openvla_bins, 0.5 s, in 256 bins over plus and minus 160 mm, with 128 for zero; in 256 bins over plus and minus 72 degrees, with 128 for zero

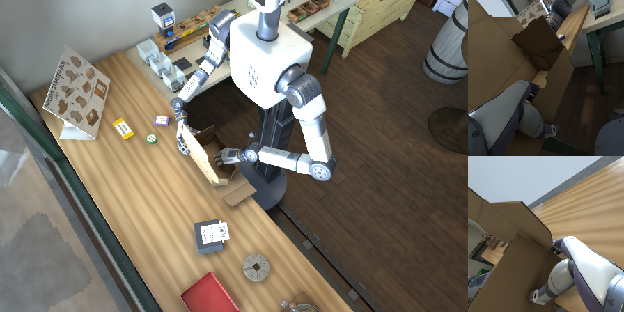R -199 -63 1630, 77 63 -1, -62 75 -22, 95, tips 15 -8 123, 21 98 126, 4 106 125, -12 107 121, -28 104 102. L -37 19 1653, -16 38 91, 97 21 8, 60, tips 15 -13 124, 21 -84 125, 4 -91 124, -12 -83 121, -28 -82 109. Base. Camera 2244, 2 -51 -86

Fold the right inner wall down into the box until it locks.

135 135 119 136 139 147 246 128 128 128 128 127 128 128 128 128 128 128 128 128 128 128 128 129 131 128 128 128 150 128 128 128 128 128 128 128 128 128 128 128 128 128 128 128 128 128 128
